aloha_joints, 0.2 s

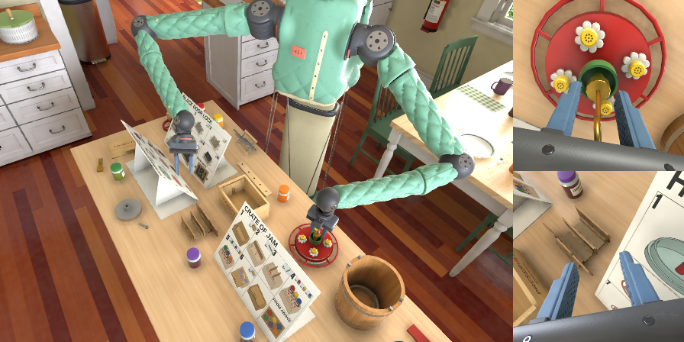R joints 61 74 -93 125 29 -37 -127, 653 -327 998, 61 29 -74, 42 -91 0, 46. L joints 42 54 -68 113 58 -83 43, 622 270 897, 0 0 -100, 21 98 0, 37. Torso joints 888. Base. Camera 1440 302 2053, -64 -25 -73, -41 91 5
[0.725, 0.942, -1.189, 1.973, 1.004, -1.449, 0.758, 0.34, 1.057, 1.287, -1.624, 2.180, 0.503, -0.644, -2.209, 0.41, 0.888, 0.000, 0.000, 0.000]

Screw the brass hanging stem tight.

[0.704, 0.935, -1.163, 1.972, 0.997, -1.463, 0.917, 0.34, 1.057, 1.287, -1.624, 2.179, 0.502, -0.644, -2.209, 0.41, 0.888, 0.000, 0.000, 0.000]
